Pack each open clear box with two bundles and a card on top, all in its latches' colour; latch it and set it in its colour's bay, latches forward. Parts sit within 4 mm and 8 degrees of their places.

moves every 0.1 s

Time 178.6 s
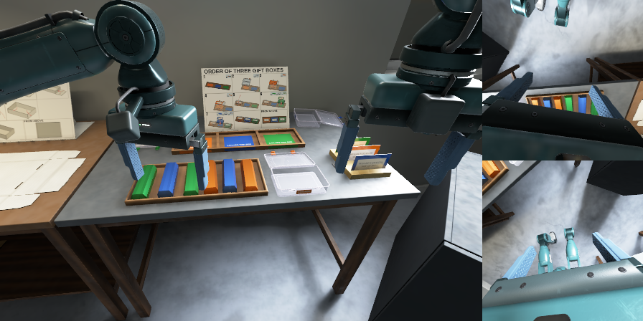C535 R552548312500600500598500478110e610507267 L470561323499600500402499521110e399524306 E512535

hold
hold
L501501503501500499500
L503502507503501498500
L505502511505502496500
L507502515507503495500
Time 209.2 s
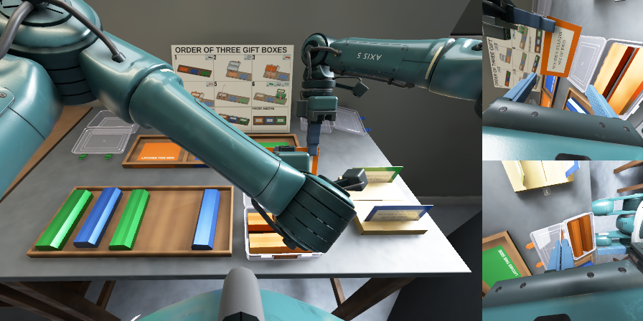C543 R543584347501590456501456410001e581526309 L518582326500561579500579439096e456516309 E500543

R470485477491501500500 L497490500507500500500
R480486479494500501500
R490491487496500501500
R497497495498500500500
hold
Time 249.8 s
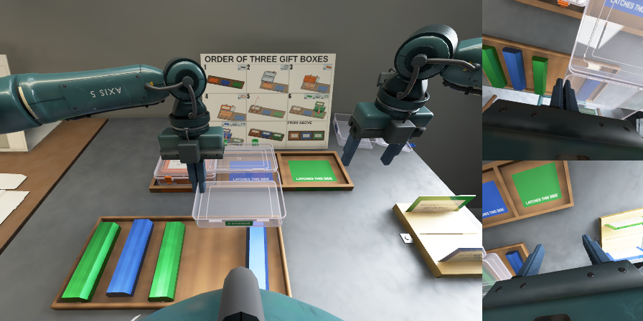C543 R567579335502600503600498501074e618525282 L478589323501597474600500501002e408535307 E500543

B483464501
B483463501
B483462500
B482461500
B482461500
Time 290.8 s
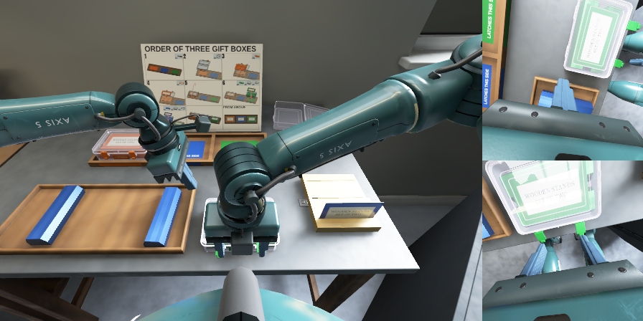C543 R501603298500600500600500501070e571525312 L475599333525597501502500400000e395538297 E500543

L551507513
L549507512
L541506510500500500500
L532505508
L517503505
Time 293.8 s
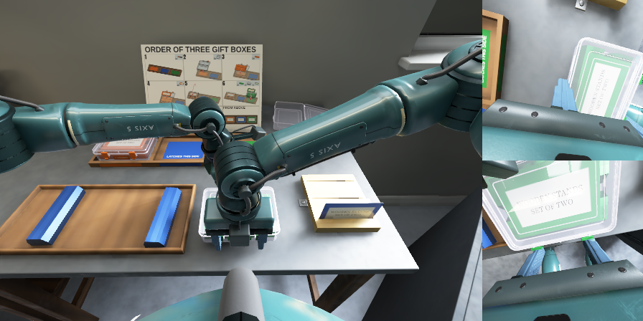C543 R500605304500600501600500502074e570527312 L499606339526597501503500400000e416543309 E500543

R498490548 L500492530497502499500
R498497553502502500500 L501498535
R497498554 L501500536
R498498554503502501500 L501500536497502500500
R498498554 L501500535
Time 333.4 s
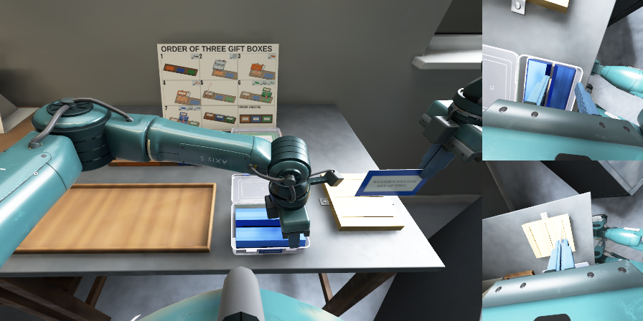C543 R590577324500600500501500400001e631531262 L527611311517599500503500400050e444545314 E500543

L499484501
L498470502501500500540
L497471504507499501540
R498500501 L496480506513499502540
R487502507497500500500 L495485508516499503532
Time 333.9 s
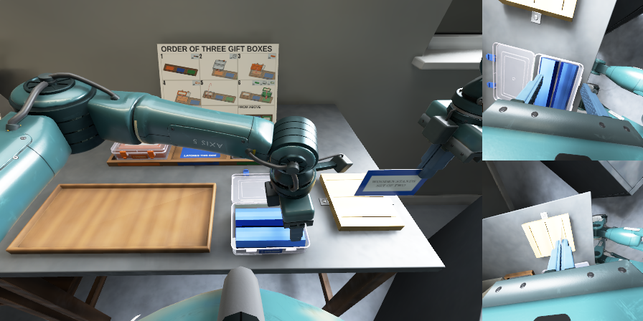C543 R589577324500600500501500400001e631531263 L526600314515598513503513401078e443537314 E500543

R473504514493500500500 L494486509517499503500
R462506519490500500500 L494486510517499503500
R457506522489500500500 L494486510517499503500
R454507523488500500500 L494485510518499503500
R454506523489501500500 L494485509518499503500
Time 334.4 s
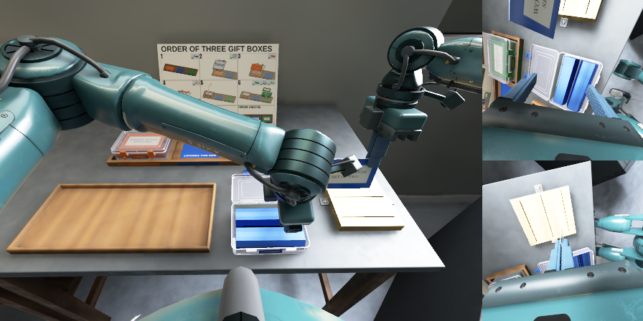C543 R570580334501598482501482402001e617528286 L523593318510590542504541409096e446527313 E500543

R455506522489501500500 L494486509517499503500e510480495
R454506522489500500500 L494485509517498503500
R454506523489500500500 L493484509518498503500
R454504520489500500500e443504532 L493484509518499503500
R455497506488500500500e449500523 L494484509517499503500
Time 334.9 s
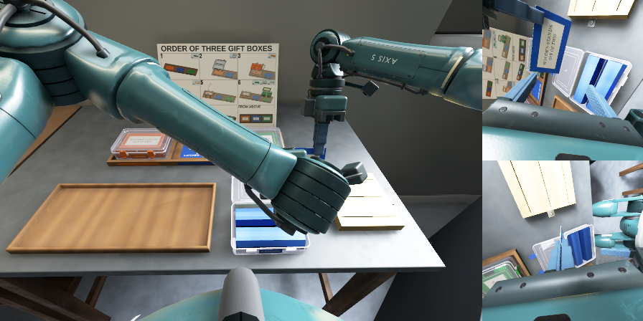C543 R543582346501591459501459409001e589529307 L519583324504570571502571430096e451517310 E500543

R458489491487500500500e459495514 L494484508517499503500
R468485481489501500500e477492506 L495486506515499503500
R478485479492501500500e490489501 L496489505511499502500
R490491486e498493500 L498494503506499501500
Re499496500
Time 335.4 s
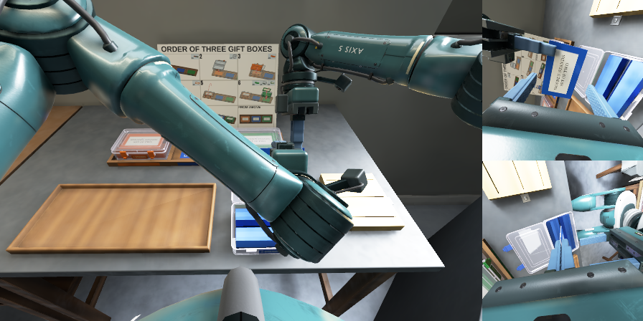C543 R531577339501584446500446416001e577526311 L517578327500555584501584445096e456513308 E500543

hold
hold
L500507512501500501497
L500513523
L500515524500500500497
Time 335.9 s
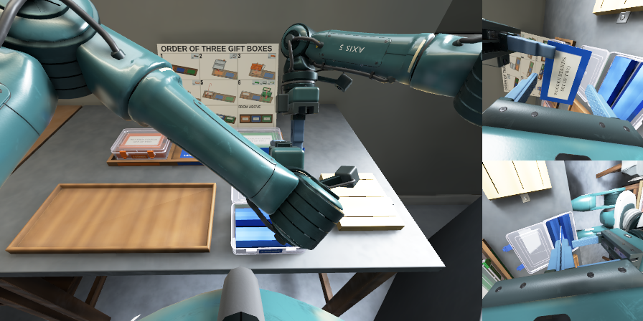C543 R531576338500584446500446416001e577525310 L517581333500554584500584446090e456514308 E500543

L500511518500500500500
L500506510
hold
L500500500
L500500500500500500497
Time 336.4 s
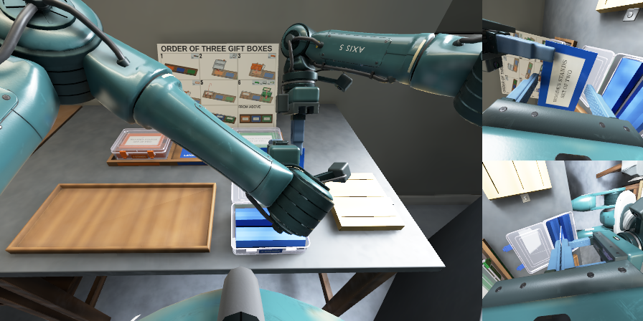C543 R531576339500584446500446416001e577525310 L517583336500554584500584446090e455516309 E500543

hold
L500500500500500500497
hold
L500500500500500500497
hold
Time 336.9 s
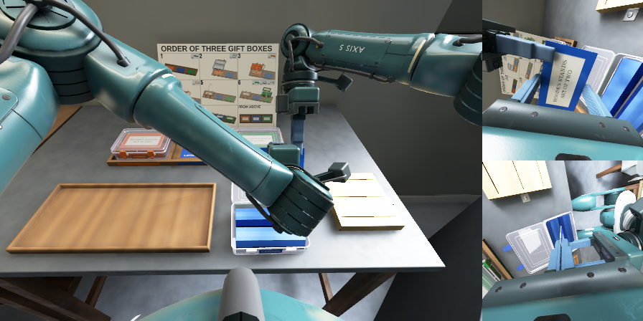C543 R531576339500584446500446416001e577525310 L517583336500554584500584446080e455516309 E500543

L500500500500500500497
hold
L500500500500500500497
hold
L500500500500500500497
hold
L500500500500500500497
hold
hold
R499500500500500500529
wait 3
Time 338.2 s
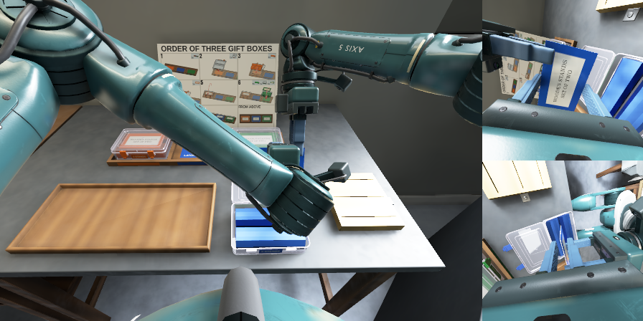C543 R531576339500584446500446416023e577525310 L517583336500554584500584446080e455516309 E500543

hold
hold
R507495504
R519485511e501487497
R524483514501496501500e499483497 L501502498497500500500
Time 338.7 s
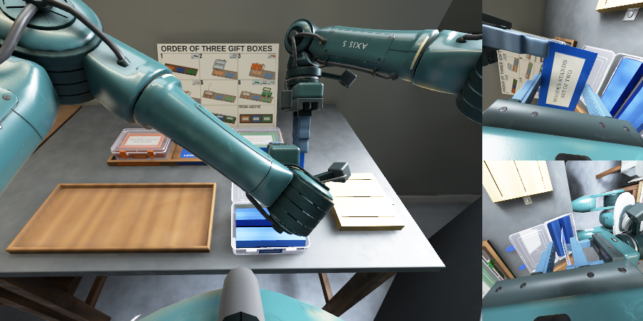C543 R534574341500584446500446416029e577523310 L517584336500554584500584446080e455516309 E500543

R518491512503489503500e497487498 L501506495492500500500
R511500510504485504500e497493499 L501509492487500499500
R508503509505483505500 L501511490484500499500
R507504508505482505500 L501512489482499500500
R506505508505482505500 L501512489482499500500
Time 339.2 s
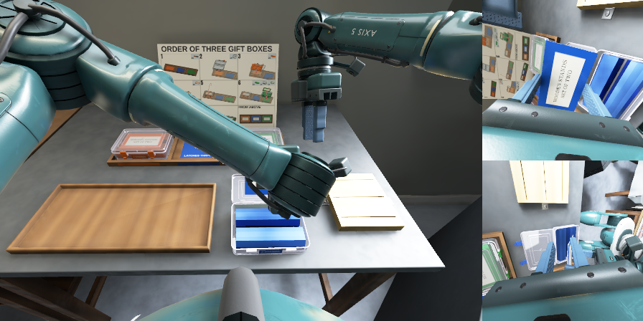C543 R541573346507588453527453416029e577520309 L518589332499572569501569428080e451519311 E500543

R506506508505482505500 L501512489482500499500
R506506508505482505500 L502513488481500499500
R505505509505482505500 L502512489482500500500
R506505509505482506500 L502511488482500500500
R506506509505482506500 L501511488482500499500
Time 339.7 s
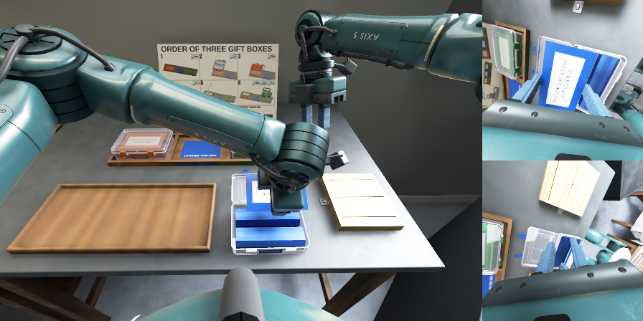C543 R544575351512593465558465426029e580520308 L518595326499591541501541409080e447525312 E500543

R506506508505482505500 L501510488482499499500
R505505509505483505500 L501510488482499500500
R505505509505483505500 L501510488482500500500
R505505508505482505500 L501510489483500499500
R505505508506482505500e510498496 L501508491486500499500
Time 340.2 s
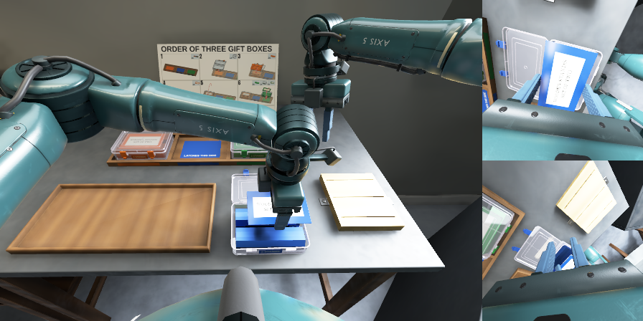C543 R547578355512597478582478447029e584521307 L519601319500600509503509400080e445533314 E500543

R504504507505486504500 L500505494491500500500
R502502503502493502500 L500501497496500500500
L500500499
R499500500
hold
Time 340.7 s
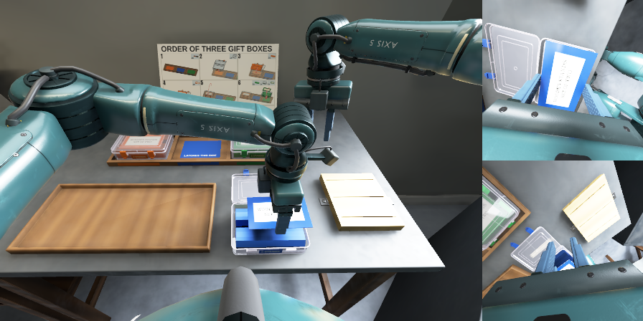C543 R548579357511598483589483458029e586521306 L519602318500600500503500400080e445535314 E500543

R501501502501497501500 L497505500
R503503505503489504500 L492512500499500500500
R504505508505484505500 L490516500
R505505509505482505500 L492516500499500501500
R504505508505482505500 L495514499
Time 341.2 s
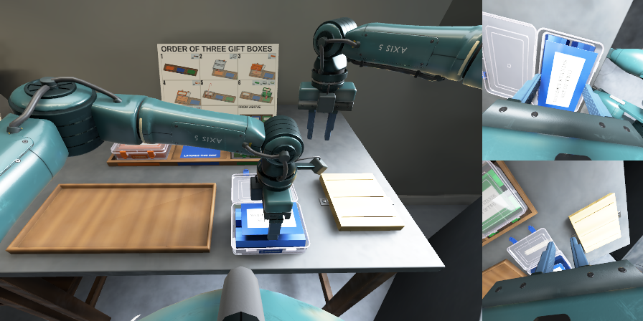C543 R550581360507599492598492479029e590522305 L515608317500600498503498400080e442538314 E500543

R504505508505482506500 L497513500
R504504508505484505500 L499510500500500500506
R503504507504486504500
R502502504503491503500
R501501502501496501500
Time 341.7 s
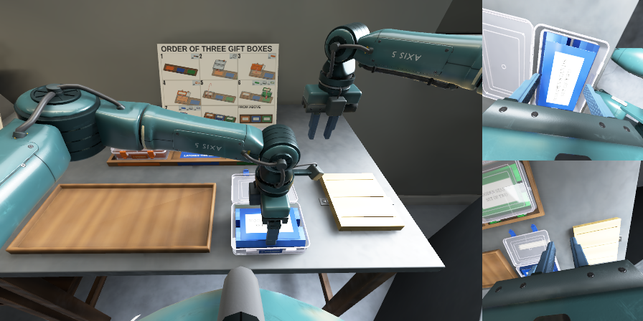C543 R551583364500600500600500503029e595525303 L515612317499600498503498400086e442541314 E500543

hold
hold
hold
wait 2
R490508499 L499485500
R479517499 L495472501500500499500
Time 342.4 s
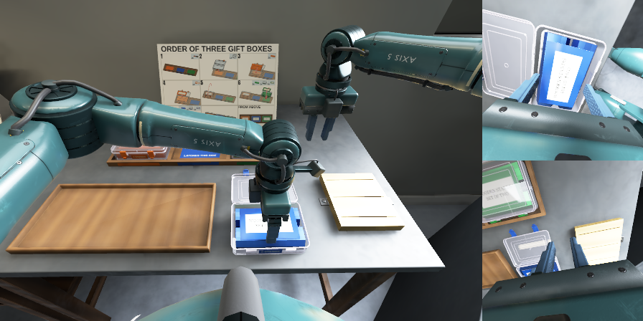C543 R548586363500600500600500503029e594525304 L515607317500600498503498400086e441539314 E500543

R470524498 L480472504501500497500
R465527499 L465479507501500494460
R464528499e477510511 L457487509500500493460e444493489
R466528499e476510510 L454491509500500493460
R471524498 L452493509501500492460
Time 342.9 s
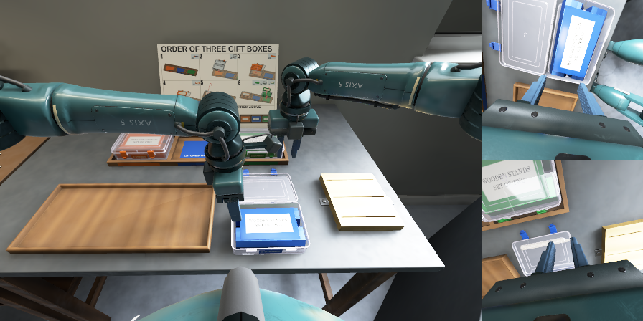C543 R531600363501600500600499503029e582531310 L495599321511599500503499400057e418534310 E500543

R477517499 L452493509501500492460
R487509499 L452494509501500493460
L455494509501500493460
L461495508500500494465
L470496506500500496500
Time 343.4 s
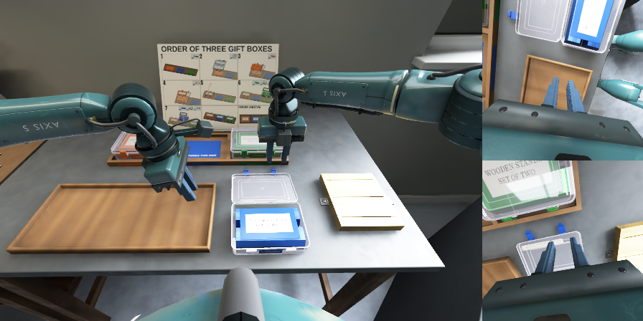C543 R526603363501600500600499503029e578533311 L472596325525597501503500400012e392537294 E500543

L484498504500500498500
L495499501
hold
hold
R500512505500500501497
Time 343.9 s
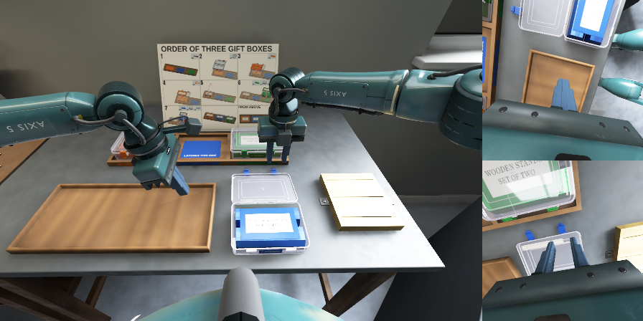C543 R526604363500600500600500503029e578533311 L469595326526597501503500400000e388538291 E500543

R500524509
R500528508500501500500
R500524506501501500497
R500521503
R500519501
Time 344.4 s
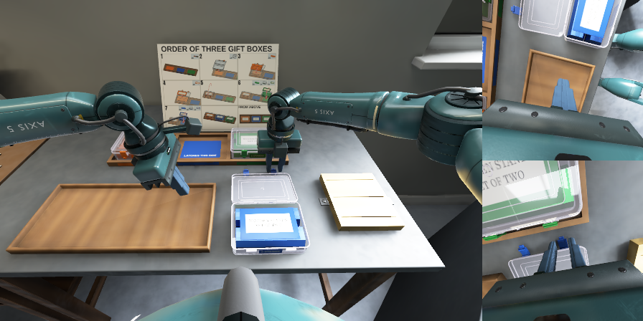C543 R526617366500600500600500502023e574541312 L469595326526597501503500400000e388537291 E500543

R500511500
hold
hold
R500500500500500500497
hold
hold
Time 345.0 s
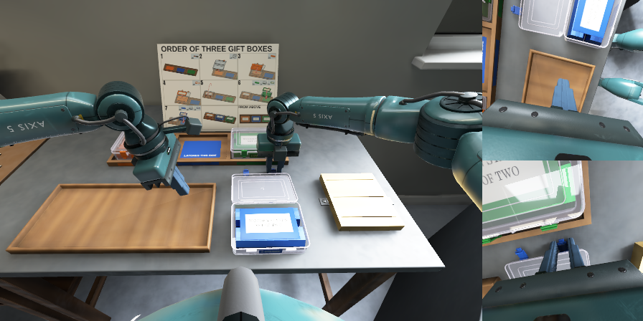C543 R526619366500600500600500502020e574543312 L469595326526597501503500400000e388537291 E500543

R500500500500500500497
hold
R500500500500500500497
hold
hold
R500500500500500500496
R500500500500500500509
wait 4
R500484502
R500468503
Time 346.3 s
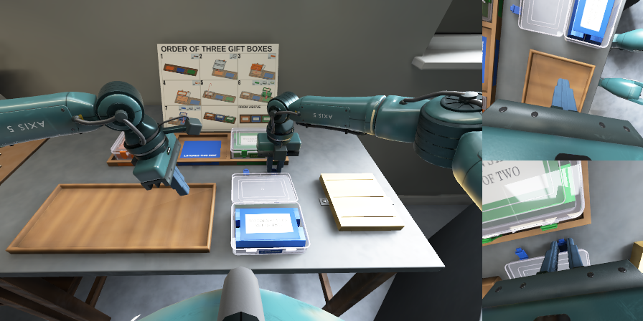C543 R526618366500600500600500502018e574542312 L469595326526597501503500400000e388537291 E500543

R500461500503500500500
R500465496505500500500
R501468493507500500500
R501470491508500500500
R501473488508500500500e517476491
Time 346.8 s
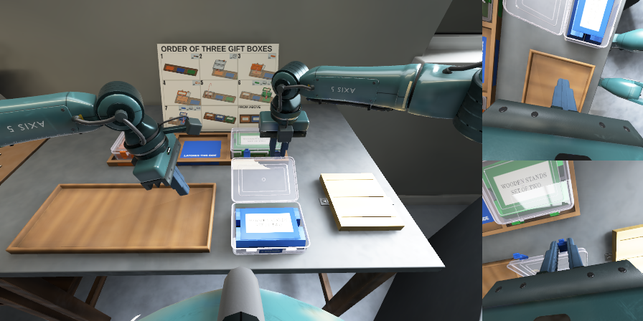C543 R526598364500599511600500502018e582530310 L469595326526597501503500400000e388537291 E500543

R500474485508500500500e517477490
R500476482508500500500
R501478481507500500500
R501480479507500500500
R500483478507500500500
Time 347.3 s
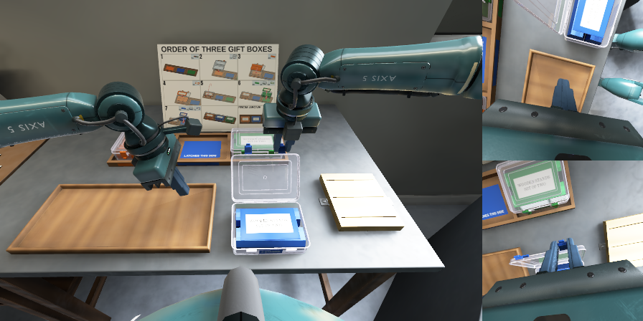C543 R527587356500597524600500502018e591520304 L469595326526597501503500400000e388538291 E500543

R500485477508500500500
R501487476507499501500
R501489475507499501500
R501492474507500500500
R500494473507500500500
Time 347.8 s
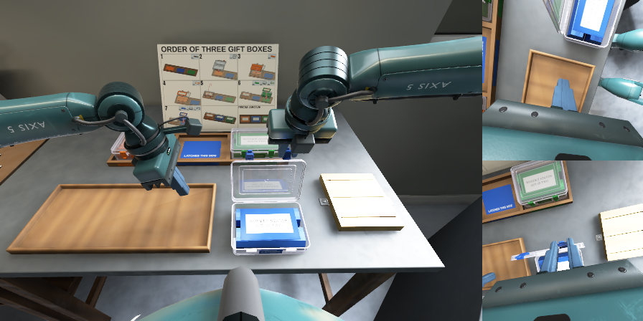C543 R527579341499592540600500503018e598515298 L469595326526597501503500400000e388538291 E500543

R500496473507500500500
R501499473506500500500e505492493
R501501472504500500500
R501505469500500500500
R501508467496500500500
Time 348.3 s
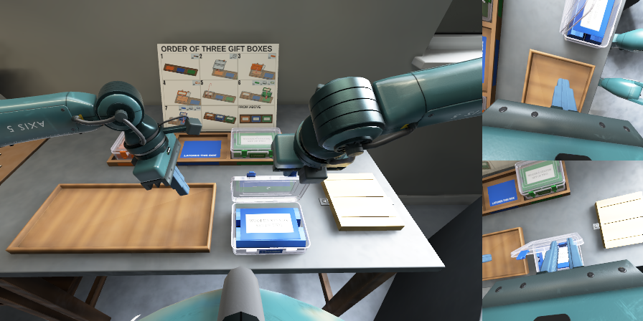C543 R527578328499587548600500503018e600512295 L469595326526597501503500400000e388537291 E500543

R501513466491500500500
R501518464488500500500
R501526464485500499500
R501532465482500499500e496513508
R500534472481500500500
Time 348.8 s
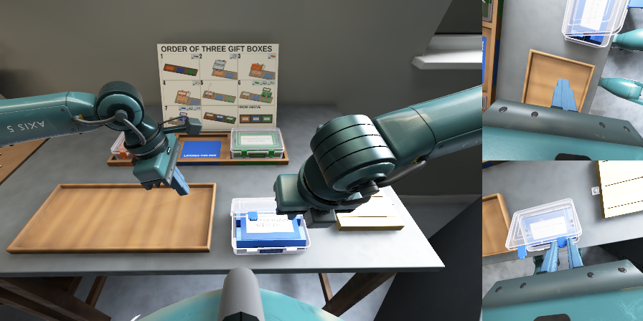C543 R528590307499596527600500503018e600516298 L469595326526597501503500400000e388537291 E500543

R500534479483500500500
R500532485486500500500
R500528490489500500500
R500524493492500500500
R500520496495500500512
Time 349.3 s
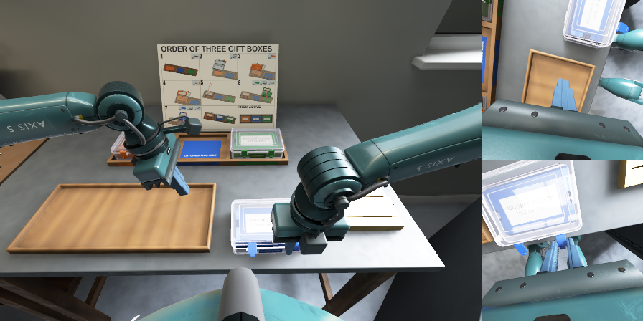C543 R528606299500600503600500502018e599527301 L469595326526597501503500400000e388537291 E500543

R500512498497500500500
R500504499
hold
hold
hold
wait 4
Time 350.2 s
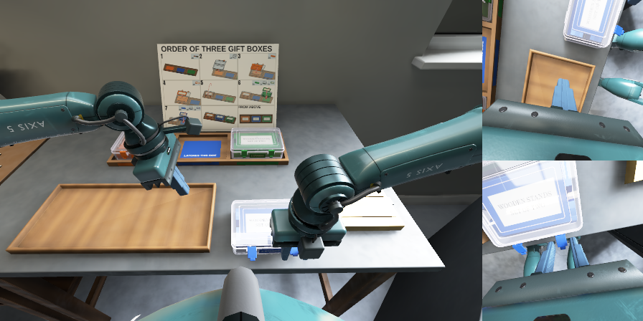C543 R528609299500600500600500502030e598529302 L469595326526597501503500400000e388537291 E500543

R494488499500500500540 L515503504
R487478497500500500540e487484504 L531505508e524498521
R477484495500500500539 L542507510
R472496493 L546507511
R480501495 L550509512
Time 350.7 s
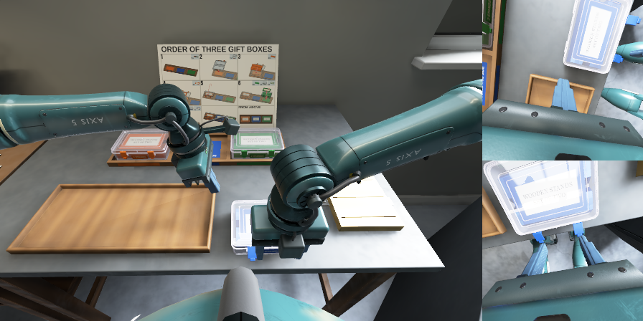C543 R519603297500600500600500502062e589525306 L485598330525597501503500400000e402538302 E500543

L550508513500500499500
R500500500 L550507512
L548507512
L541507510
L533505508
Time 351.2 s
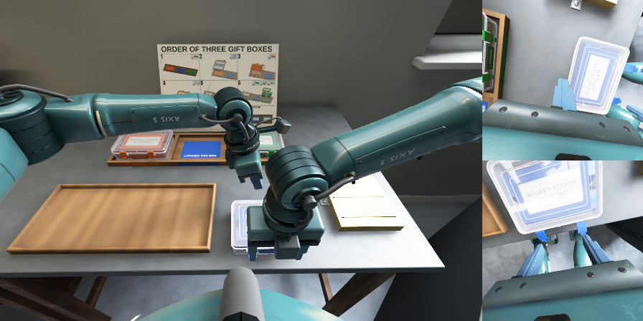C543 R517603296500600500600500502074e588525307 L512603337526597500503500400000e426541312 E500543

L518502505
hold
hold
hold
R500510500500499499500 L500510500
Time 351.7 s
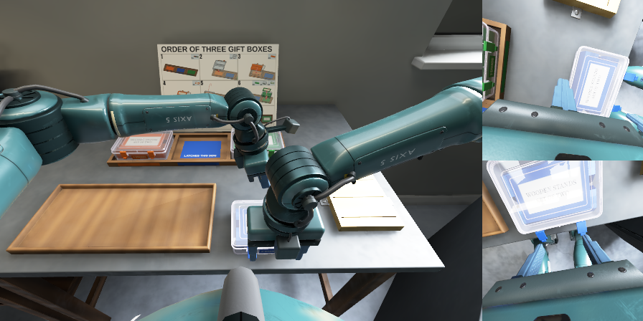C543 R517603296500600500600500502074e588525307 L515603338526597501503500400000e430542313 E500543

R500520500 L500519499
R500521501 L500524499
R499514502 L500522499500499500500
R500510504 L500518497e502507500
R500508505 L500512496e500501500
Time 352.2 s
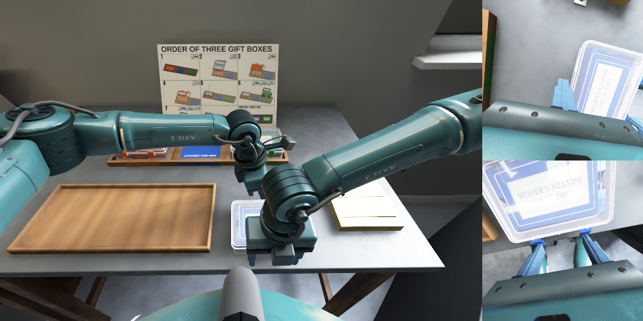C543 R517612297500600500600500503074e586530308 L515613337526597501504500400000e431547313 E500543

R500506506 L500507495e500502500
R500504505 L500504494e497502499
R500502503 L500502494
R500501502501500500500 L500501494499500500500
R500500502 L500500495
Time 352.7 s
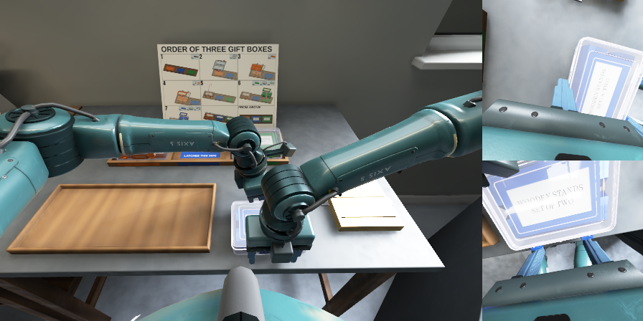C543 R517614299501600500600499503074e586532308 L515616334526597501504500400000e430548312 E500543

R499500504502500500500 L500500495498500500500
R499500507 L500500493
R500500508502500500500 L501501492498501500500
R500500508
hold
hold
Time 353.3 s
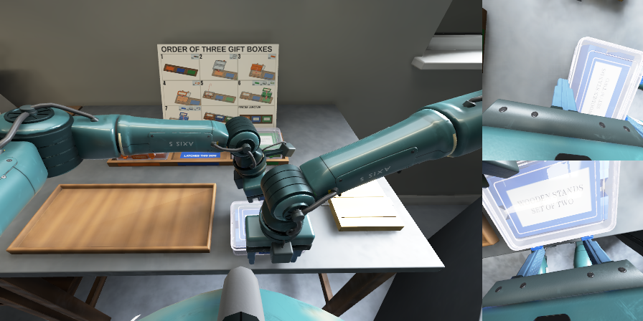C543 R517614299501600500600499504074e586531309 L515616334526597501504500400000e430548312 E500543

R500493508 L502494491
R500485508 L502486491
R500473508 L501474491
R499465509503501500500 L500466492
R494461514e501476495 L497462497
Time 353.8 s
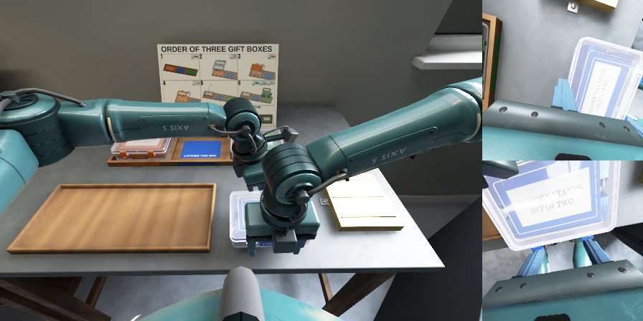C543 R517602299501600501600499504074e587526307 L514604334526597501504500400000e429543312 E500543

R489462521e495476496 L491464503
R479474530 L482476513
R472488538503502501500 L475490521497502499500
R468496543 L472498526497503499500
R468498543 L472500526
